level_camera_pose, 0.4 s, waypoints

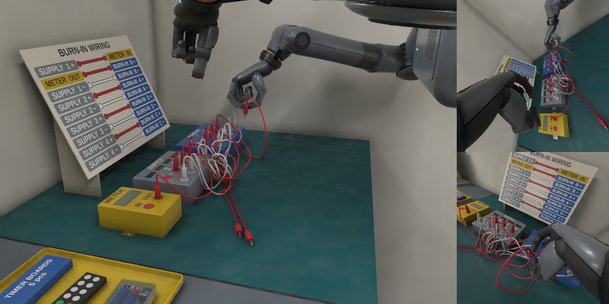R 46 271 1055, -3 93 -36, -98 4 18, 0, tips 16 36 108, 25 57 109, 6 45 63, -14 43 57. L -57 119 697, -16 99 5, 21 9 -97, 7, tips 17 -30 108, 25 -63 109, 6 -44 75, -13 -40 66. Base. Camera 424, 0 35 94, 100 0 0
R512568514497593464402504518000t500500500i500500500m500500500r500500500 L486530424484599505521509403007t500500500i500500500m500500500r500500500 B500500500

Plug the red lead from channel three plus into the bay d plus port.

R508565518485590459411506546000t502510495i499490493
